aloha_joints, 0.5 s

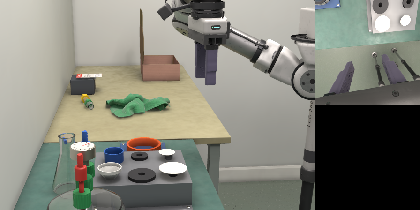R joints 32 111 -61 105 -60 110 -96, 603 179 1101, -1 0 -100, 0 -100 0, 56. Torso joints 560. Camera 899 1054 1310, -21 -94 -29, -98 22 0
[0.558, 1.940, -1.073, 1.828, -1.050, 1.916, -1.684, 0.51, 0.560]

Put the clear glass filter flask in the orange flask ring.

[0.640, 1.911, -1.199, 1.619, -1.190, 1.904, -2.033, 0.51, 0.559]
